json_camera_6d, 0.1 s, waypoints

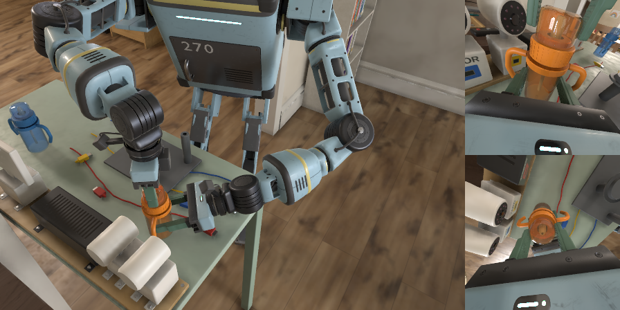R -171 79 768, -2 72 70, -9 -70 71, 48. L -169 142 831, -97 25 4, -15 -69 71, 58. Base. Camera 739, 1 -72 -70
{"right": {"position": [-0.171, 0.079, 0.768], "rotation": [-0.995, 0.053, -0.079, -0.094, -0.696, 0.711], "gripper": 0.048}, "left": {"position": [-0.169, 0.142, 0.831], "rotation": [-0.201, -0.678, -0.707, -0.151, -0.691, 0.707], "gripper": 0.058}, "base": [0.000, 0.000, 0.000]}

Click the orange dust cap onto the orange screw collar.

{"right": {"position": [-0.172, 0.090, 0.779], "rotation": [-0.995, 0.047, -0.086, -0.095, -0.699, 0.709], "gripper": 0.037}, "left": {"position": [-0.168, 0.143, 0.831], "rotation": [-0.208, -0.682, -0.701, -0.157, -0.684, 0.712], "gripper": 0.053}, "base": [0.000, 0.000, 0.000]}
